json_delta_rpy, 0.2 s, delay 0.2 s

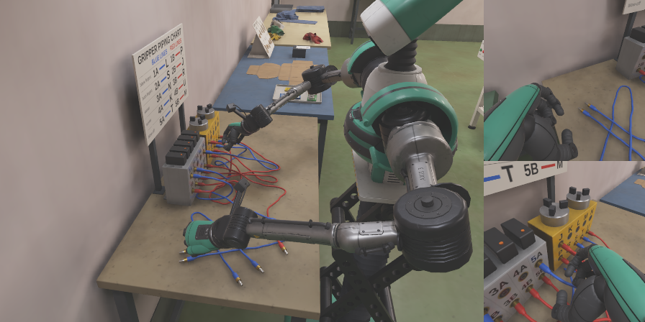R 515 -195 149, 49 23 -84, 37 -93 -4, 12, tips 17 28 106, 18 66 107, 7 43 74, -10 40 66, -21 40 59. L 433 322 180, -1 -50 -87, -100 3 -1, 13, tips 18 -27 106, 17 -67 108, 6 -43 74, -10 -40 66, -22 -39 59. Base. Camera 232 952 818, 16 -84 -53, -98 -18 0

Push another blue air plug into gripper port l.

{"right": {"position": {"x": -17.3, "y": 18.3, "z": -0.5}, "rotation": {"roll": -0.7, "pitch": 0.0, "yaw": 12.7}}}
